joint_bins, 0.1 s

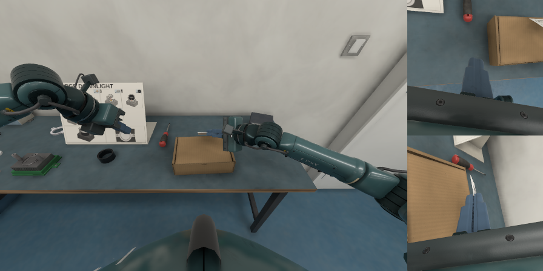R joints 54 43 -65 112 -129 34 -46, 521 -25 980, 56 72 -41, 59 1 81, 0. L joints 77 69 -63 124 -101 77 43, 458 242 1044, 48 -22 -85, -22 -97 13, 0. Torso joints 389. Base. Head 0 41. Camera 113 0 1324, 75 0 -66, 0 -100 0

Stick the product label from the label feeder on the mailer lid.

127 127 128 129 126 129 129 1 128 128 128 128 128 128 128 1 128 128 128 128 128 128
